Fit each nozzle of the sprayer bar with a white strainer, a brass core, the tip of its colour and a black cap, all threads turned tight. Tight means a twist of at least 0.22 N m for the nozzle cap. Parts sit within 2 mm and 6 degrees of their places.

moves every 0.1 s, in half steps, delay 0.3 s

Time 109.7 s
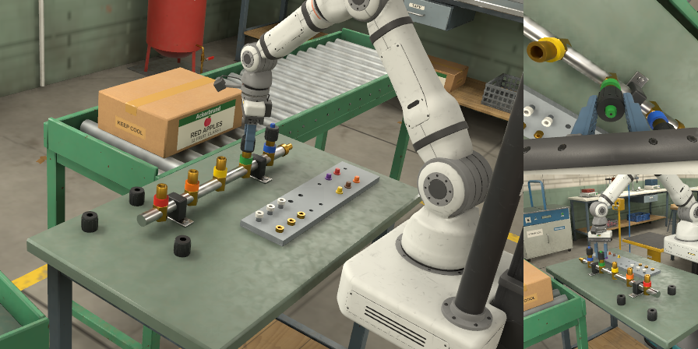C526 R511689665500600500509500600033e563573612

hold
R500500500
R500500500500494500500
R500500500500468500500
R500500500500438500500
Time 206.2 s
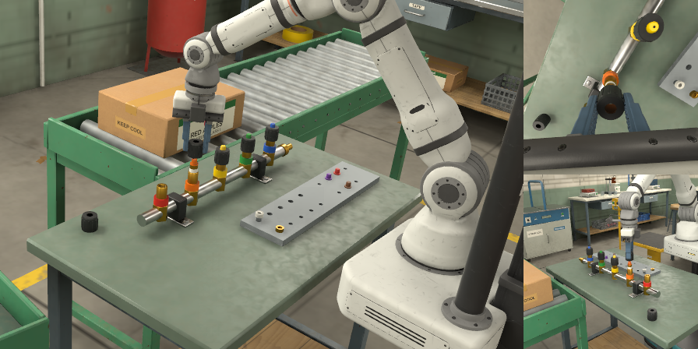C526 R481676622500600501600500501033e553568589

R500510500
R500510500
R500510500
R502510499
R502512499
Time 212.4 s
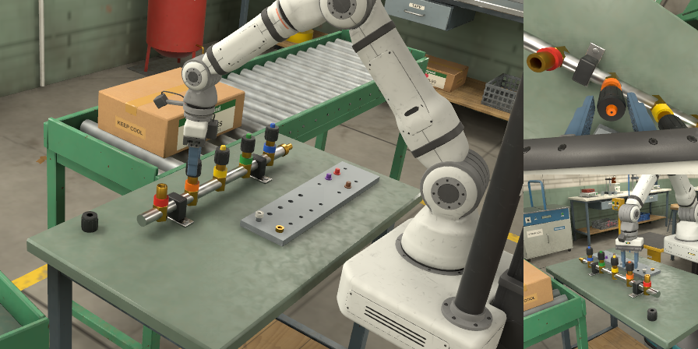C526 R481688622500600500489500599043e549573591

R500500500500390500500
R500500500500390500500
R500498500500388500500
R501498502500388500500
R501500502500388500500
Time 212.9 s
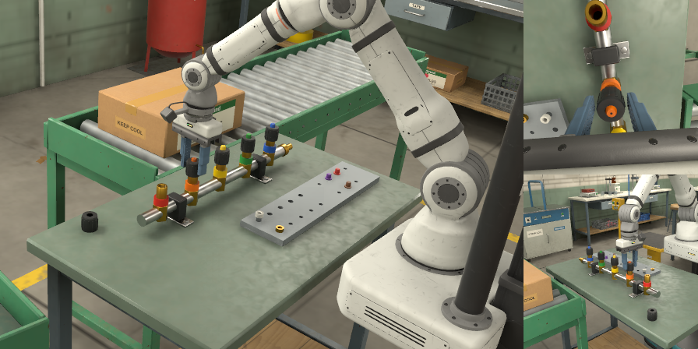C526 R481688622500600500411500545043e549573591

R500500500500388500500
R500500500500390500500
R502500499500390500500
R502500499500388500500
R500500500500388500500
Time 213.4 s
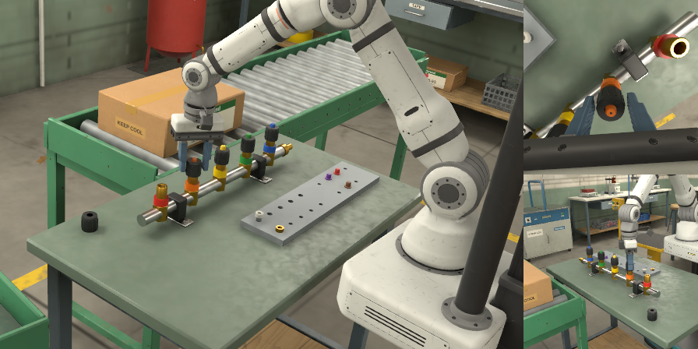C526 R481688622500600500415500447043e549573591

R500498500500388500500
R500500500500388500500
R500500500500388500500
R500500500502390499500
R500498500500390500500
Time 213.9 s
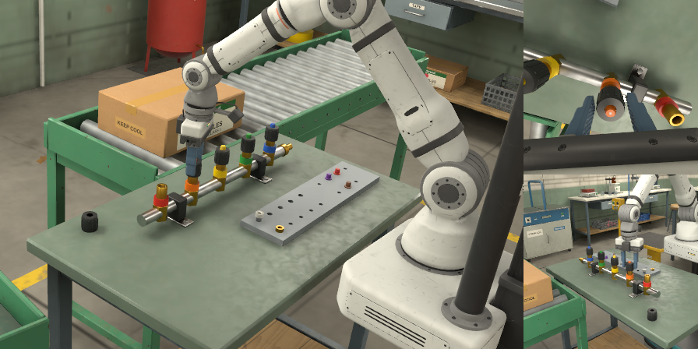C526 R481688622499600500503500400043e549573591

R500498500500388500500
R500500500500388500500
R500500500500388500500
R500500500500392500500
R500498500500408500500
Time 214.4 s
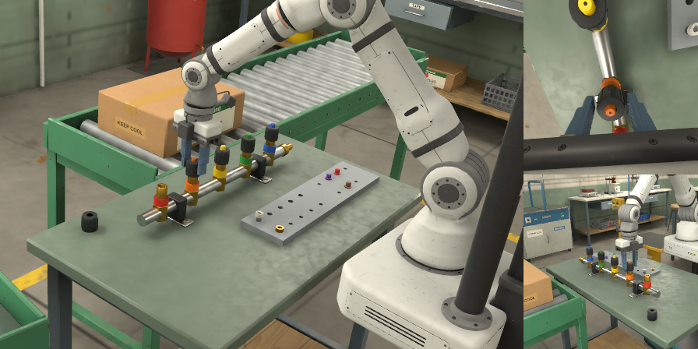C526 R481688622500600500587500451043e549573591

R502500499500428500500
R502500499500458500500
hold
hold
R500500500500502500477
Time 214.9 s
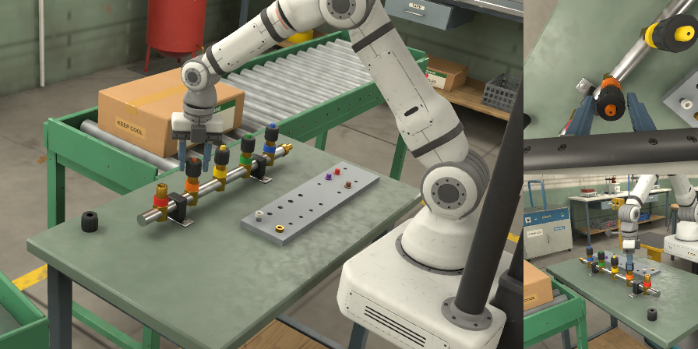C526 R481688622500600500597500522043e549573591

hold
hold
hold
hold
hold
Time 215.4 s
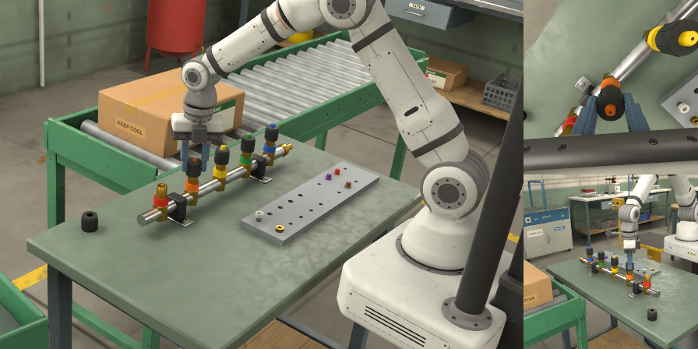C526 R481688622500600500597500523033e549573591

R500498500500532500500
R500498500500566500500
R500498500500590500500
R500498500500604500500
R500498500500610500500
R500498500500612500500
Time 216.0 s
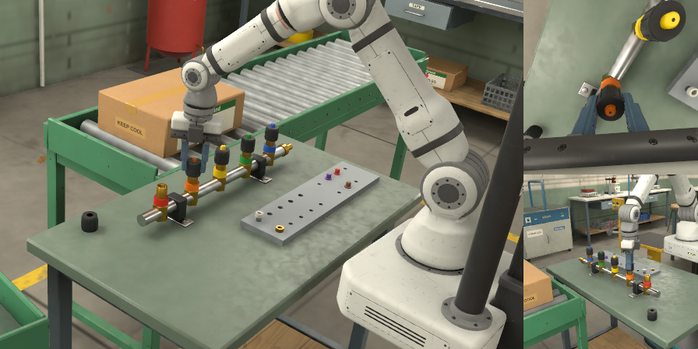C526 R481688622500600500598500482032e549573591

R500498500500612500500
R500498500500612500500
R500498500500610500500
R502498499500610500500
R502498499500612500500
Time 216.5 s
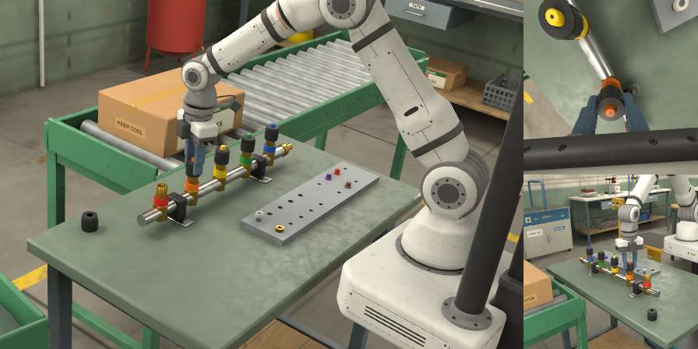C526 R481688622500600500535500406032e549573591

R502498499500612500500
R502498499500612500500
R502498499500612500500
R502498499500612500500
R502498499500612500500
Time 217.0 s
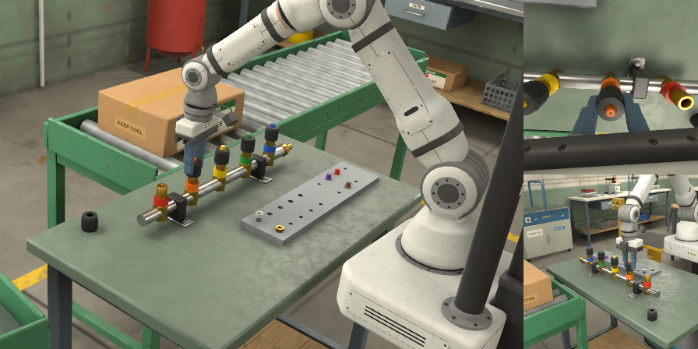C526 R481688622500600500438500421032e549573591

R500498497500612500500
R500498497500610500500
R500498497500610500500
R500498497500612500500
R500498497500612500500
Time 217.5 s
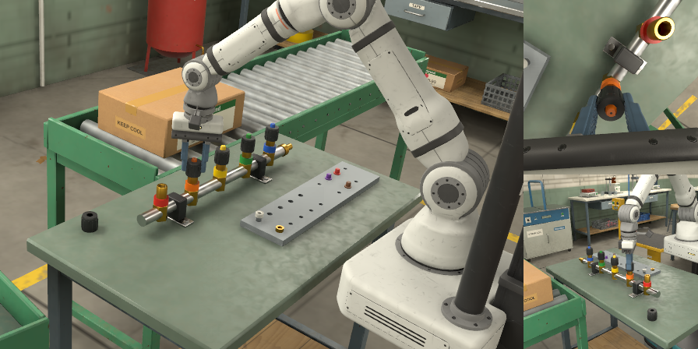C526 R481688622500600500401500513032e549573591

R499498498500612500500
R499498498500612500500
R499498498500608500500
R499498498500592500500
R499498498500572500511
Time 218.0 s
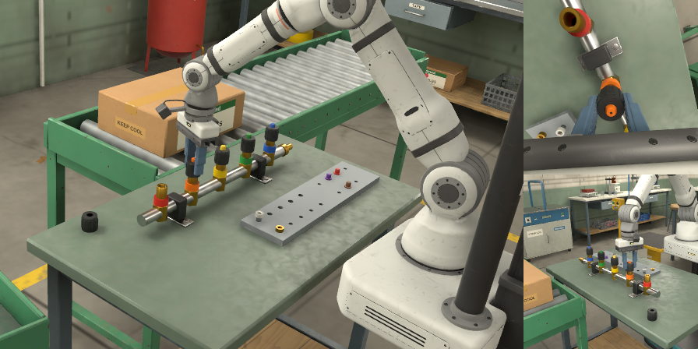C526 R481688622500600500460500592032e549573591

R499498498500542500500
hold
R500500500
R500500500500494500500
R500500500500468500500
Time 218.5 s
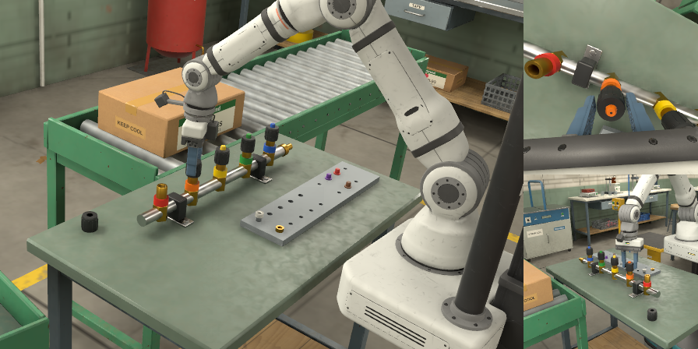C526 R481688622500600500513500599043e549573591

R500500500500438500500
R501500502500412500500
R501500502500396500500
R502500499500390500500
R502500499500388500500
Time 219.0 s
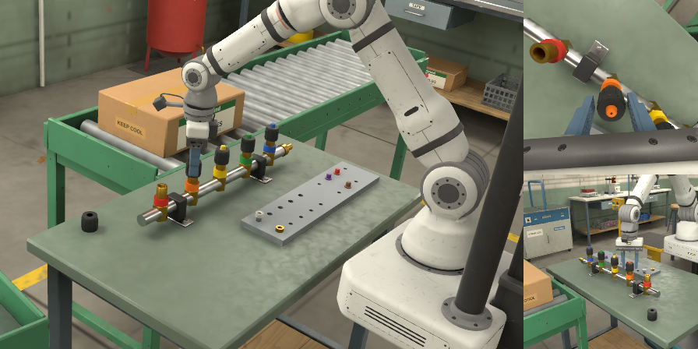C526 R481688622500600500472500596043e549573591

R500500500500388500500
R500498500500388500500
R500498500500388500500
R500500500500390500500
R500500500500390500500
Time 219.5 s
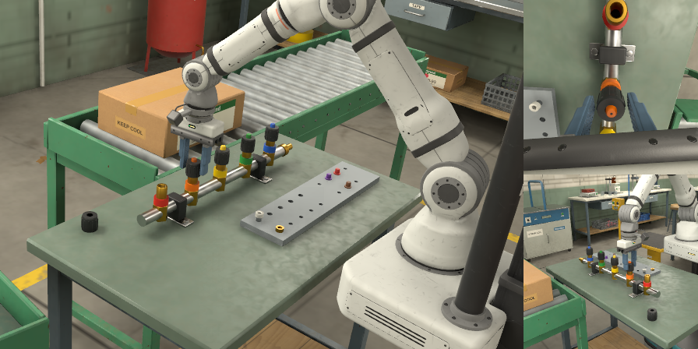C526 R481688622500600500403500526043e549573591

R500500500500388500500
R500498500500388500500
R500500500500388500500
R500500500500388500500
R500500500500390500500
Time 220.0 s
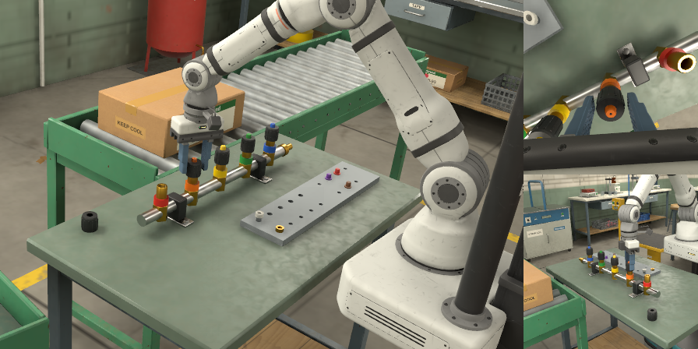C526 R481688622500600500428500430043e549573591

R500498500500390500500
R500500500500388500500
R500500500500388500500
R502500499500388500500
R502498499501388502500
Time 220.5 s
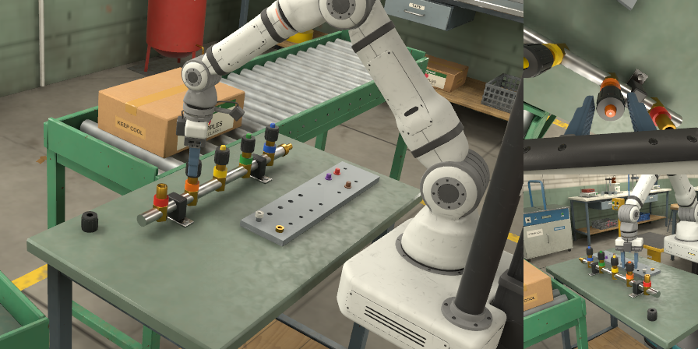C526 R481688622500600500523500403043e549573591

R500498500501390502500
R500500500500390500500
R500500500500392500500
R500500500500406500500
R500498500500428500500
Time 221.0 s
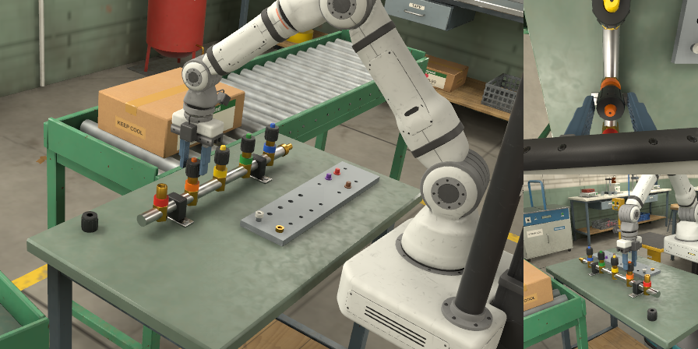C526 R481688622500600500595500469043e549573591

R500500500500460500500
R500500500500486500500
hold
R500498500500500500477
hold
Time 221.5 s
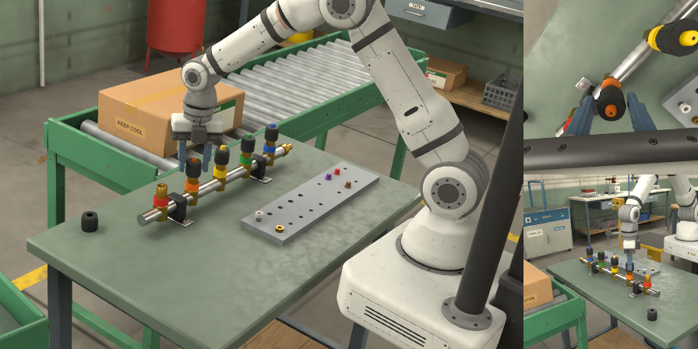C526 R481688622500600500597500523043e549573591

hold
hold
R500500500
hold
hold
hold
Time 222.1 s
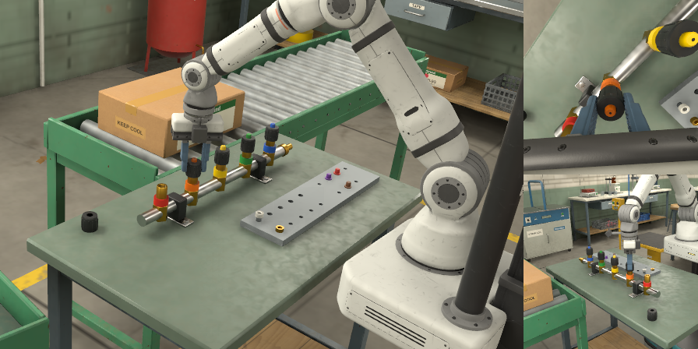C526 R481688622500600500597500523033e549573591

R500500500500532500500
R500500500500566500500
R500500500500592500500
R500500500500604500500
R500500500500610500500
R500500500500612500500
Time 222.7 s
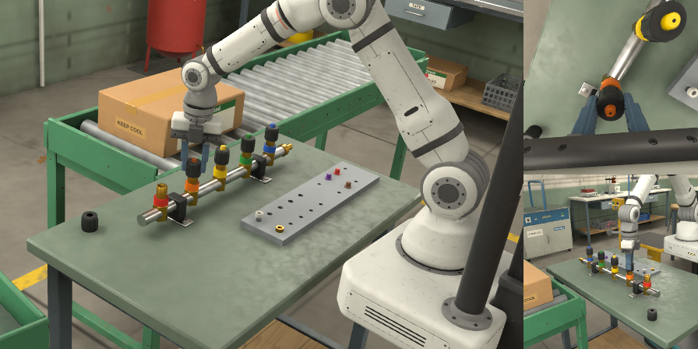C526 R481688622500600500598500482033e549573591

R500500500500612500500
R500500500500610500500
R500500500500610500500
R500500500502612499500
R500500500502612499500
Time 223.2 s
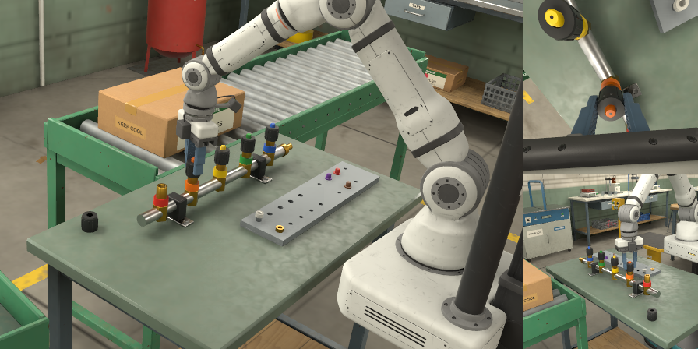C526 R481688622500600500536500407033e549573591

R500500500500612500500
R500500500500612500500
R500500500500612500500
R500500500500612500500
R500500500499612498500
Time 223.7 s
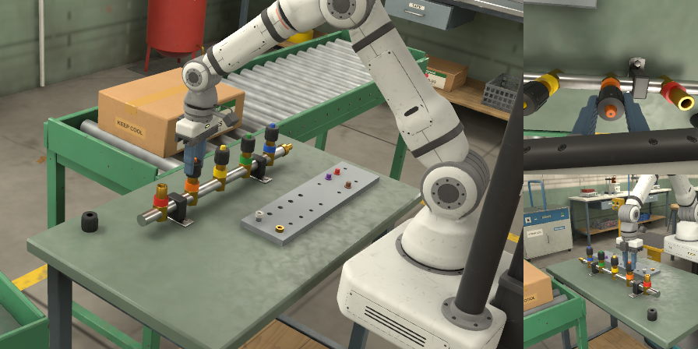C526 R481688622499600500438500421033e549573591

R500500500499610498500
R500500500500610500500
R500500500499612498500
R500500500499612498500
R500500500500612500500
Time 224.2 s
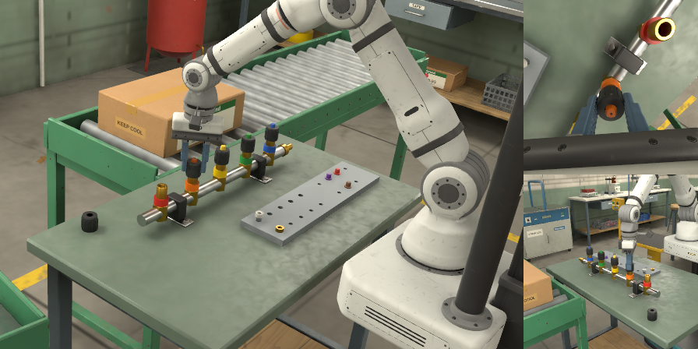C526 R481688622499600500401499512033e549573591

R500500500500612500500
R500500500500612500500
R500500500500608500500
R500500500500594500500
R500500500500572500510
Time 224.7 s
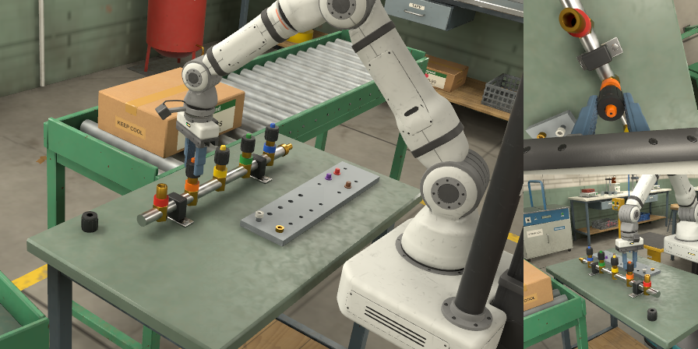C526 R481688622500600500460499592033e549573591

R500500500500540500500
R500500500500514500500
hold
R500500500500494500500
R500500500500468500500
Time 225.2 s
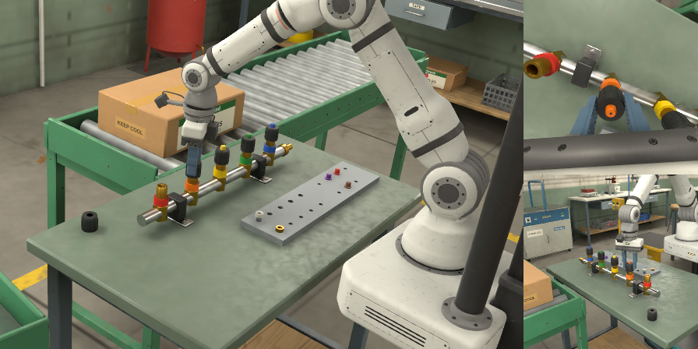C526 R481688622500600500513500599043e549573591

R500500500500438500500
R502500499500412500500
R502500499500396500500
R500498500499390498500
R500498500499388498500
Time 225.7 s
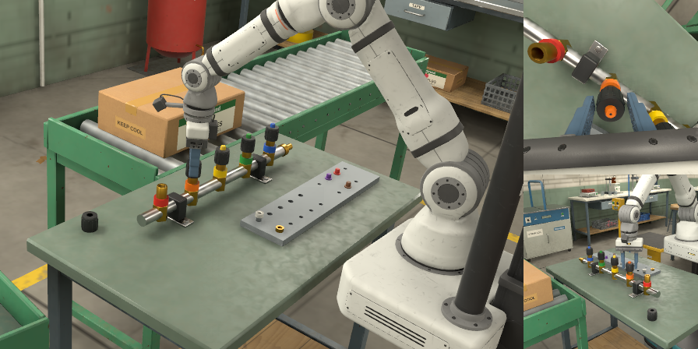C526 R481688622500600500472499596043e549573591

R500500500500388500500
R500500500498388501500
R500500500500388500500
R500500500500390500500
R500498500500390500500
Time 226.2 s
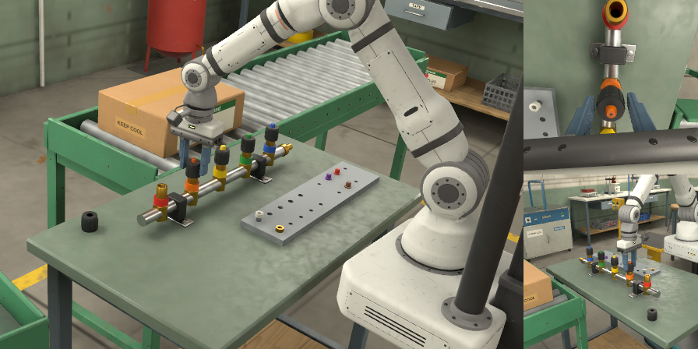C526 R481688622500600500403500526043e549573591

R500498500500388500500
R500500500500388500500
R502500499500388500500
R502500499500388500500
R500500500500388500500
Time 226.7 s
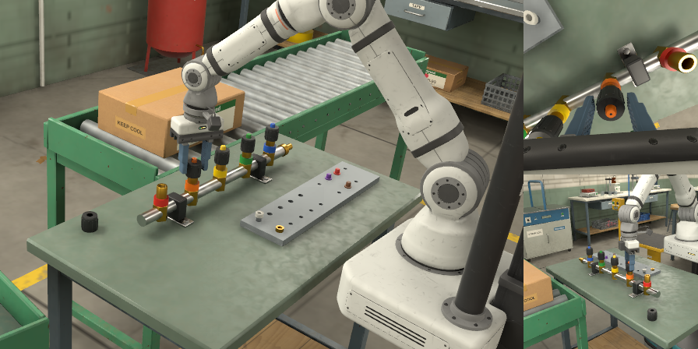C526 R481688622500600500428500430043e549573591

R500500500500390500500
R500500500500390500500
R500498500500388500500
R500498500500388500500
R500500500500388500500
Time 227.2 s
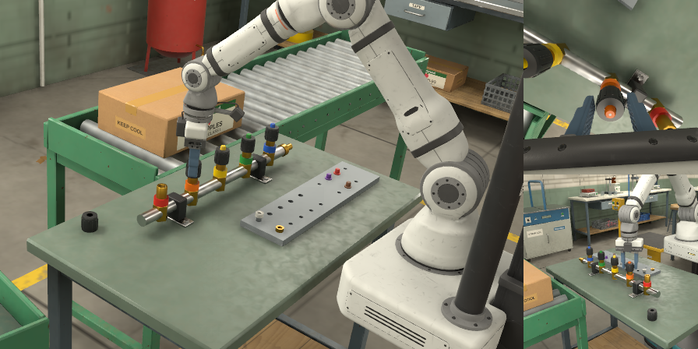C526 R481688622500600500523500403043e549573591

R500500500500390500500
R500500500500390500500
R500500500500392500500
R500500500500406500500
R500498500500428500500
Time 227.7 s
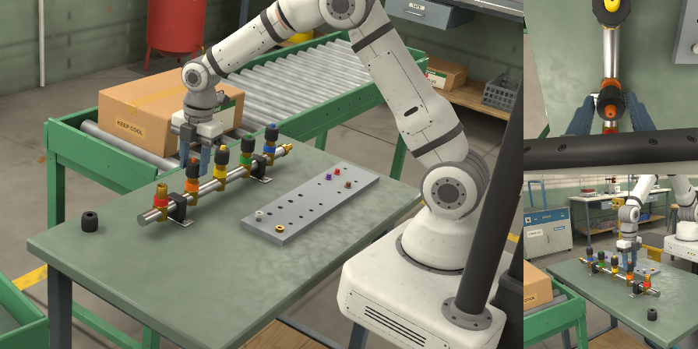C526 R481688622500600500595500469043e548573591

R500498500500458500500
hold
hold
R502500499500502500477
hold
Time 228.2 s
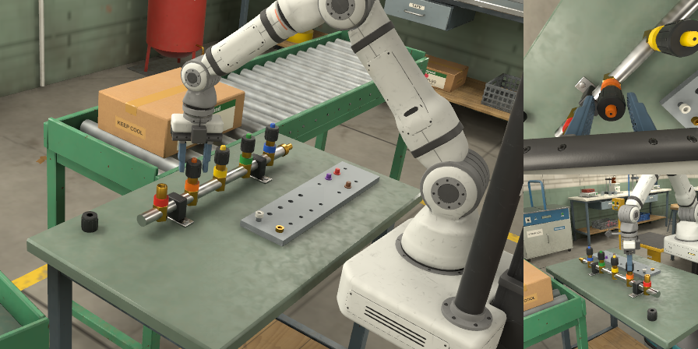C526 R481688622500600500597500523043e548573591

hold
hold
hold
hold
hold
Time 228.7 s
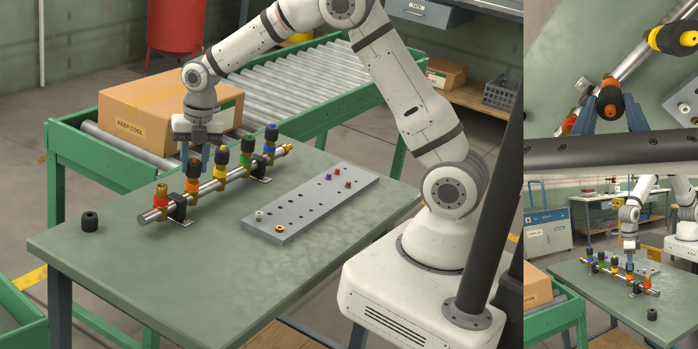C526 R481688622500600500597500523033e548573591

hold
R500500500501530502500
R500500500501562502500
R500500500500586500500
R500500500500598500500
R500500500501604502500
R500500500501606502500
